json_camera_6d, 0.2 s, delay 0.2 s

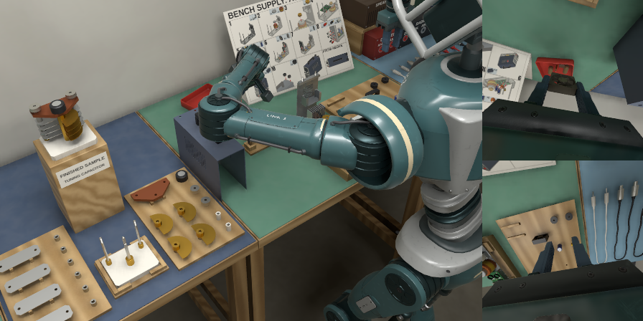R 462 -357 1628, 4 74 67, 83 -40 40, 35. L -23 -192 1527, -28 32 91, -82 41 -40, 49. Base. Camera 1001, -4 -74 -67
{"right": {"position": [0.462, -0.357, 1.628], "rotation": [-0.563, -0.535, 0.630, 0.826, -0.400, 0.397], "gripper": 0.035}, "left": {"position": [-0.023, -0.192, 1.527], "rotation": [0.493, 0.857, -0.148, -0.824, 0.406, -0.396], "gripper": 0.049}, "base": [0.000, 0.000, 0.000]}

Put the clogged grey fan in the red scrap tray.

{"right": {"position": [0.463, -0.356, 1.629], "rotation": [-0.563, -0.535, 0.630, 0.826, -0.400, 0.398], "gripper": 0.035}, "left": {"position": [-0.068, -0.207, 1.594], "rotation": [0.435, 0.900, 0.021, -0.822, 0.406, -0.399], "gripper": 0.039}, "base": [0.000, 0.000, 0.000]}
